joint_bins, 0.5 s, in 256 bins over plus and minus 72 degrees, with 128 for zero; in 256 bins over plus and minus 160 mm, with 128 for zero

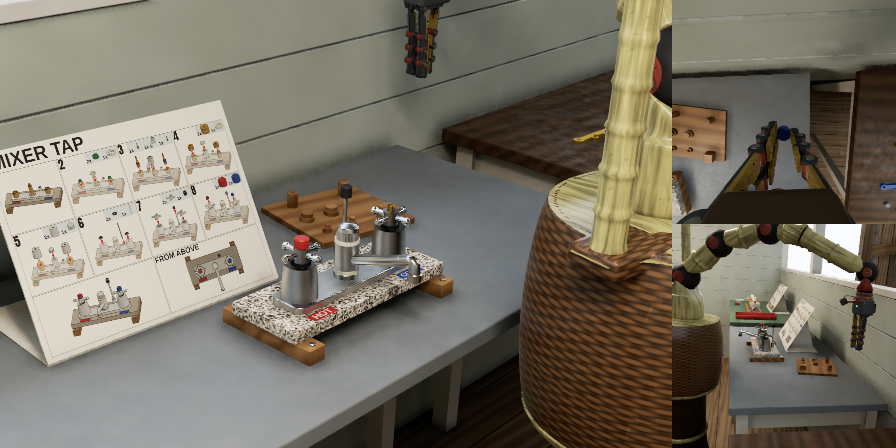R joints 16 48 15 51 0 65 -27, 787 -218 219, 0 0 -100, 18 -98 0, 20. Torso joints 294. Base. Camera -808 1242 810, 72 -57 -40, -60 -80 4

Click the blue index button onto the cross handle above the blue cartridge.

120 97 142 161 128 111 136 0 128 128 128 128
